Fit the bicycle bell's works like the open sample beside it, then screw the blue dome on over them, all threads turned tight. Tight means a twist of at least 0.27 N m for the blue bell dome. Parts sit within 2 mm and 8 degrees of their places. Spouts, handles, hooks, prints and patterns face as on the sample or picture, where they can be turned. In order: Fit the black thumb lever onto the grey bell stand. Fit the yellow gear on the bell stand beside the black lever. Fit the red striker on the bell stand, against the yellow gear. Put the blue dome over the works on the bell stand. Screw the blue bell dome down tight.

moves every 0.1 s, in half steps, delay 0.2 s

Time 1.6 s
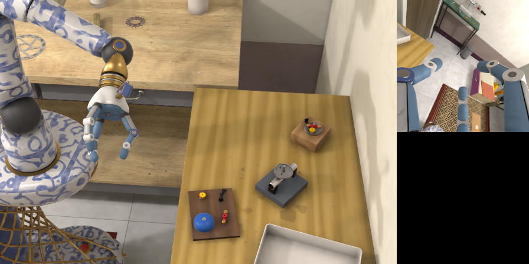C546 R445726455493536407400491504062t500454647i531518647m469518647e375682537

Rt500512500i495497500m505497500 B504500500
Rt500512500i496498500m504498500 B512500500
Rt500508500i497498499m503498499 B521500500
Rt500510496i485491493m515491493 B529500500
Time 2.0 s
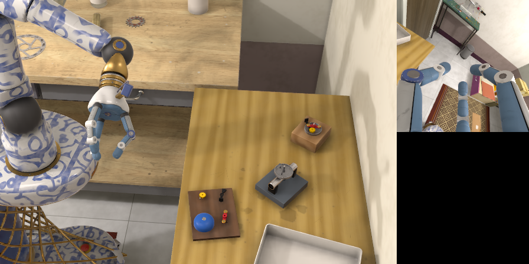C546 R446726455493536407400492504034t500470647i519511647m481511647e375682537

R502504499t500503500i499499500m501499500 B535500501
Rt500506498i494496497m506496497 B540500501
Rt500513495i488493493m512493493 B541501501
Rt500500501i505503502m495503502 B540500500
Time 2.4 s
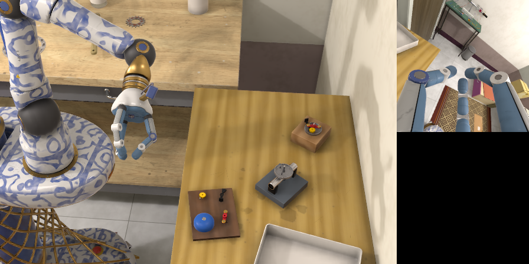C546 R458726454493536407400491504014t500480645i511506644m489506644e387682534

B537499500
B533500500
B525501501
B517500500
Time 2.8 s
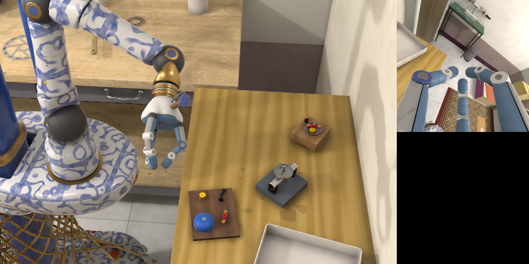C546 R477726449493536407400491504018t500481646i514508646m486508646e402682533

B508500500
hold
hold
hold
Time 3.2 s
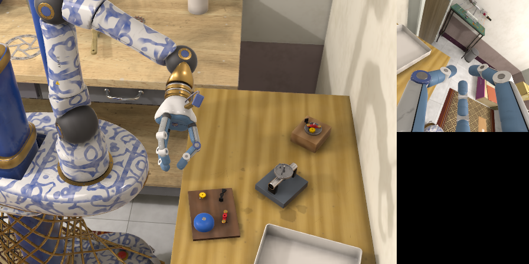C546 R483726447493536407400491504024t500480647i517510647m483510647e409682532

hold
hold
hold
hold
R502506501501496498500
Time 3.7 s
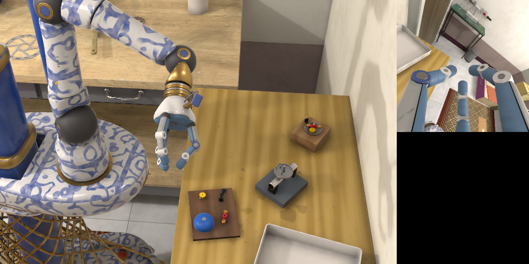C546 R482726447493536407400491504024t500480647i517510647m483510647e409682532

R513516498504492495500
R526528497507486490500
R540540499510480486500e521494458
R550552506516476482500e520494452
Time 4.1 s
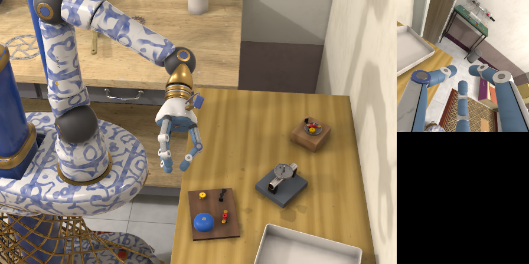C546 R485729447498538407400494500024t500480647i517510647m483510647e409682532

R563568514521470479500e522494454
R569580527528464477500e526496455
R573590544534462477500e527496456
R573600565540460476500e533498458
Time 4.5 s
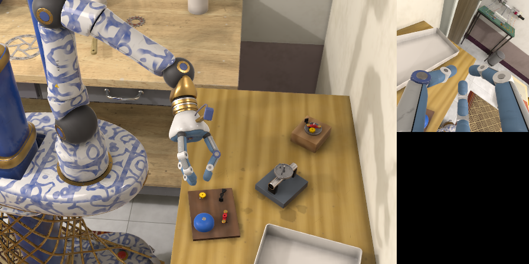C546 R499742449521548415402509481024t500480647i517510647m483510647e410682527

R572608590549458477500e539498459
R565608613556454479500e544500463
R557596631557448483500e549502467
R554574649551436490500
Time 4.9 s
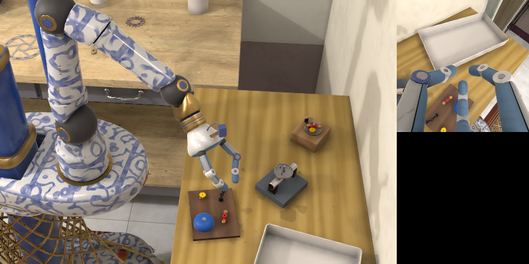C546 R517764465552563443415535460024t500479647i517510647m483510647e413681521

R551546661534416499500
R542522654512398503500
R526506626491392508500e566510482
R505500589475394507500e562510487
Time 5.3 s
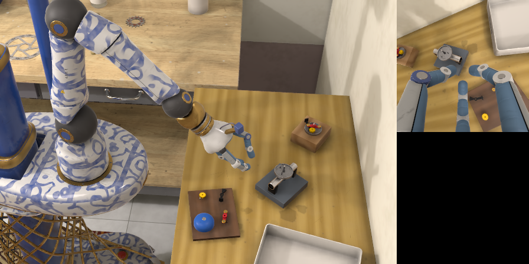C546 R528777494570571490439552440024t500479647i517510647m483510647e419681517

R489504557466398509500
R479508529461404512500
R472512504458412515500
R467512484459422517500
